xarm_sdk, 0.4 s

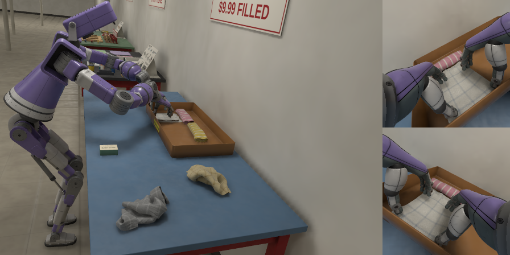R 600 -42 51, 1 22 -97, 99 12 4, 75, tips 15 2 125, 21 91 125, 4 92 126, -13 92 122. L 603 58 54, 1 -23 -97, -99 17 -4, 75, tips 15 -2 124, 22 -92 125, 4 -91 125, -13 -92 122. Base. Camera 116 -1740 694, 35 86 -37, 94 -33 12
right.set_servo_cartesian([600.4, -41.9, 50.9, 177.7, -12.7, 97.4])
right.set_gripper_position(663)
right.move_thumb(14.6, 1.8, 124.8)
right.move_index(21.1, 91.3, 125.4)
right.move_middle(3.5, 92.0, 125.5)
right.move_ring(-12.6, 92.3, 121.9)
left.set_servo_cartesian([603.2, 58.1, 54.0, -177.4, -12.8, -100.1])
left.set_gripper_position(663)
left.move_thumb(14.7, -1.8, 124.3)
left.move_index(21.5, -91.9, 125.4)
left.move_middle(3.7, -91.3, 125.1)
left.move_ring(-12.9, -91.8, 121.9)
base.move(0.0, 0.0, 0.0)

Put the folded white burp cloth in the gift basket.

right.set_servo_cartesian([600.3, -41.8, 44.6, 177.7, -12.7, 97.4])
right.move_thumb(14.6, 1.7, 124.8)
right.move_index(21.0, 91.2, 125.3)
right.move_middle(3.6, 92.2, 125.5)
right.move_ring(-12.6, 92.5, 121.9)
left.set_servo_cartesian([603.2, 58.1, 47.3, -177.4, -12.9, -100.1])
left.set_gripper_position(666)
left.move_thumb(14.7, -1.4, 124.3)
left.move_index(21.5, -92.1, 125.4)
left.move_middle(3.8, -91.6, 125.1)
left.move_ring(-12.8, -92.0, 121.8)
base.move(-0.2, -0.1, 0.0)
